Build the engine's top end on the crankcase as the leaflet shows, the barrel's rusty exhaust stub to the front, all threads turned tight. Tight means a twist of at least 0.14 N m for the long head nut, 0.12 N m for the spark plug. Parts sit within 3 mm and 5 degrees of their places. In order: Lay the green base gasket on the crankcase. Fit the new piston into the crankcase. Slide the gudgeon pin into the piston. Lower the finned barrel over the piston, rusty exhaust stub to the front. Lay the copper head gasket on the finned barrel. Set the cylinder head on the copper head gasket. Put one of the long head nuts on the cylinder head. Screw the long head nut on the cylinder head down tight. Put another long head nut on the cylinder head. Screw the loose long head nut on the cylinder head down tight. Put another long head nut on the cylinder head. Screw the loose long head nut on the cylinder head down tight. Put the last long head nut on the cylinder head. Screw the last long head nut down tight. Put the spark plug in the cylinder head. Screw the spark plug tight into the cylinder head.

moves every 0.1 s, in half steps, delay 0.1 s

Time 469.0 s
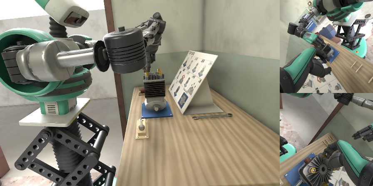C518 R507536451500600499477501597001t513539623i524559625m505551620r490540561l479540555e491505351 L520519507500600499533501594020t515470624i524435626m507436625r490460566l479461559e456499540

R495496506502604499500t505515494i498491496m501504502l500500498
R495494506502602499500t505510497i499494498m501506503r500501497l500501498
R496494507499604498500t504508497i499494498m501506503l500501498e488426531
R494494508499608498500
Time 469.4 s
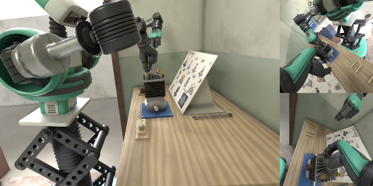C518 R506536451499600500550501586003t514538623i524559625m506552621r491540558l479540553e488493346 L520519507499600499533501594020t515470624i524435626m507436625r490460566l479461559e456499540

R496492507499612498500t502509497m500500499r499501499l500501499
R498492507499612498500m500497498e490446593
R499492504499578498500t501504499i500498499m500497499
R499494502499536496500t500499500i500501500m500499500r501499500l500499500
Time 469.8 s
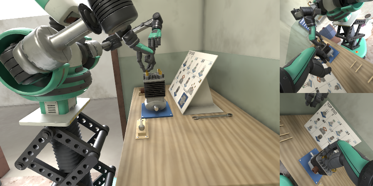C518 R505536452499600500598501518005t514538623i524557625m506559624r490542556l478541551e486479363 L520519507499600499533501594020t515470624i524435626m507436625r490460566l479461559e456499540

Rt501499500i500502500m500500499
Rt501498500i500503500m500500499
Rt501498500i500503500m500501499
Rt500497500i500504500m500502500
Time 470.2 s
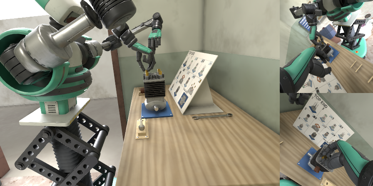C518 R505535452500600500600500510009t515536623i524560625m506560624r491541557l478540551e485478364 L520519507500600499533501594020t515470624i524435626m507436625r490460566l479461559e456499540

Rm500502500
Ri500501500m500502500
Rm500501500
Rt500498500r500499502l501500502
Rt500497501i500501501m500500501r499501504l500499503
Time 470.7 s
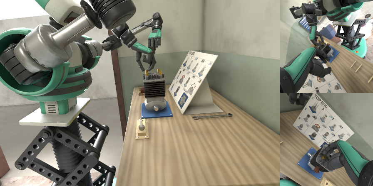C518 R505535452500600500600500510015t515533623i524563625m506563624r491540557l478540552e485478364 L520519507500600499533501594020t515470624i524435626m507436625r490460566l479461559e456499540

Rm500501501r499500504l500499503
Rr499500503l500499505
Rt501499500
R500498500500496500500r500500502l501500504
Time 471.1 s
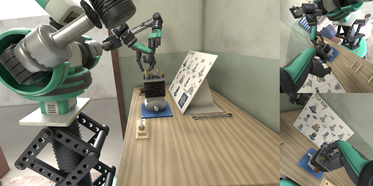C518 R505535452500600500600500510019t514530624i524564626m506563625r490540561l478539556e485478364 L520519507500600499533501594020t515470624i524435626m507436625r490460566l479461559e456499540

R502500499500462500500r500500502
R502502499500418500500r500500502
R503502497500394500500r500500502e508546414
R503502495502390499500r500500502
